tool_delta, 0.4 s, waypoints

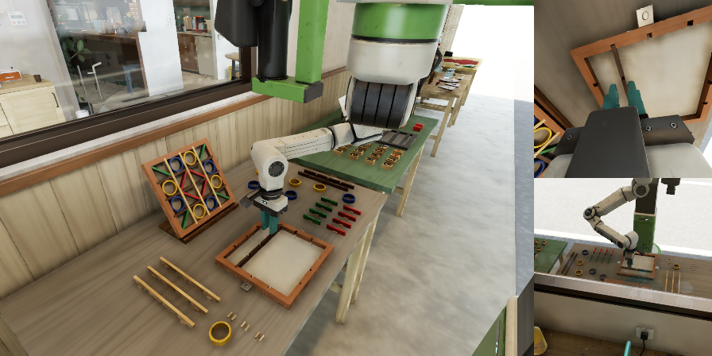R 19 595 707, 0 100 0, 76 0 -65, 20. Base. Camera 650, 1 51 86, 100 -2 0

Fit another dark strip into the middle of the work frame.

R644478487500500557499 B500500500
